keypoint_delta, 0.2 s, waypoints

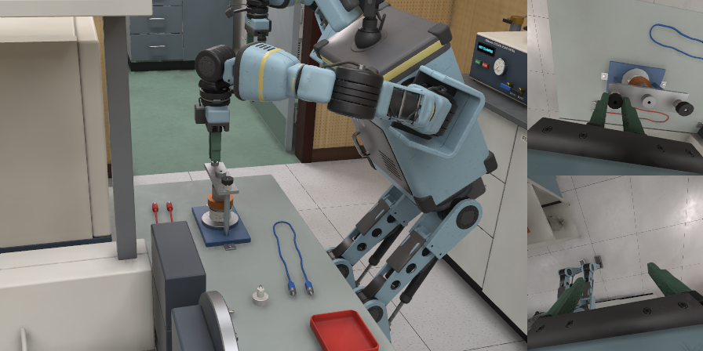R -5 501 2011, 0 100 0, -30 0 95, 110. L -87 561 1337, -1 100 0, 20 0 -98, 24. Base. Camera 716, 2 42 91, 100 -4 0

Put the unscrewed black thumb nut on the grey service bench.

R500500500 L501498502514500516486500481 B500500500
